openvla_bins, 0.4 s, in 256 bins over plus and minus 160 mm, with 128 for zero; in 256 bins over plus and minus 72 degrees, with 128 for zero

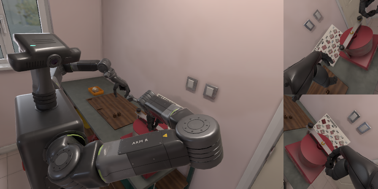R 53 166 812, -8 90 42, 53 -32 79, 23, tips 15 27 124, 24 64 126, 6 65 125, -10 42 56, -22 42 51. L -137 7 1045, -8 90 43, -98 -1 -17, 44, tips 15 -17 124, 24 -76 126, 6 -76 125, -10 -40 66, -21 -39 59. Base. Camera 812, 8 -90 -43

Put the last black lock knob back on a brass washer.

129 117 151 133 72 102 22 128 128 128 128 128 128 128 128 128 128 128 128 128 128 128 128 128 128 128 128 128 117 128 128 128 128 128 128 128 128 128 128 128 128 128 128 128 128 128 128
